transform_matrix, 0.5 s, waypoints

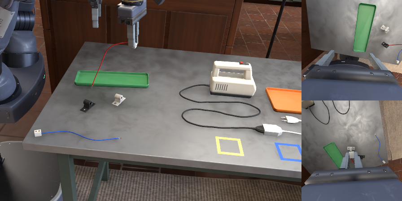R 558 -256 253, 5 -1 -100, -40 -92 -2, 14. L 424 -8 232, 0 0 -100, 0 -100 0, 110. Camera 538 -1180 656, 8 83 -56, 100 -5 7
right matrix: 0.917 -0.397 0.051 0.558 -0.397 -0.918 -0.005 -0.256 0.049 -0.016 -0.999 0.253; gripper: 0.014
left matrix: 1.000 0.000 0.000 0.424 0.000 -1.000 0.000 -0.008 0.000 0.000 -1.000 0.232; gripper: 0.110

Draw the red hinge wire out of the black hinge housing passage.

right matrix: 0.927 -0.359 -0.113 0.516 -0.353 -0.933 0.068 -0.149 -0.130 -0.024 -0.991 0.234; gripper: 0.000
left matrix: 1.000 -0.001 -0.001 0.414 -0.001 -1.000 0.001 0.016 -0.001 -0.001 -1.000 0.233
